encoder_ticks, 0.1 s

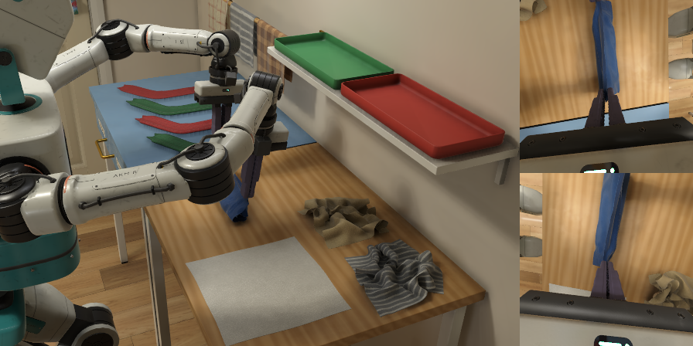R joints 100 22 -90 73 -73 96 -37, 514 -88 857, -11 11 -99, 99 -1 -11, 2. L joints 107 23 -99 71 -66 93 -41, 520 113 874, -11 -10 -99, -99 -1 11, 8. Torso joints 197. Base. Camera 96 -1138 1554, 34 80 -50, 92 -39 0
3189,2293,1027,2873,1216,3135,1631,2,3268,2313,927,2857,1297,3110,1576,8,197,0,0,2048

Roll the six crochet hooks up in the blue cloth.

3179,2265,1021,2811,1210,3139,1601,2,3247,2281,924,2781,1292,3121,1528,7,197,0,0,2048
